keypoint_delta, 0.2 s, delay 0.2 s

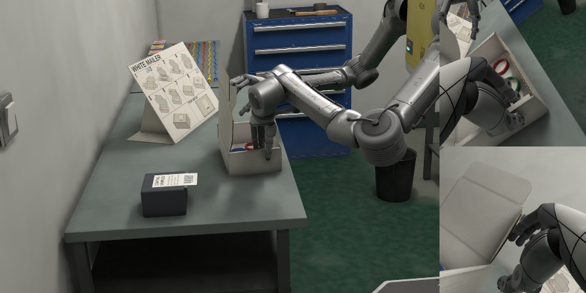R 22 567 1879, -62 63 -48, -49 -78 -39, 59, tips 12 13 134, 25 88 135, 7 89 135, -12 90 131. L 97 640 1620, 0 100 0, 9 0 -100, 4, tips 16 -35 134, 26 -56 135, 6 -56 134, -12 -55 132. Base. Camera 1580, -2 35 94, 100 6 0

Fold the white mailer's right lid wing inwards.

R487490493517505491521500475t500500500i501501501m500500500r500500500 L499500500500500505501500496t505462482i495519490m499508496r501507497 B500500500
